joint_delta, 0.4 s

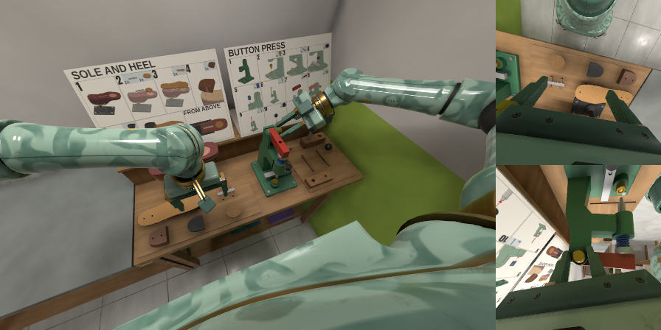R joints 87 73 -96 98 151 -59 -79, 477 -277 227, 18 75 -64, -96 1 -27, 31. L joints 97 17 -103 116 112 -93 127, 348 21 182, 0 0 -100, 0 100 0, 110. Torso joints 355. Base. Camera 128 -26 602, 55 -21 -81, -35 -94 0

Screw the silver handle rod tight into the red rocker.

R495507508476522466482500 L500499500500500500501500 B500500500
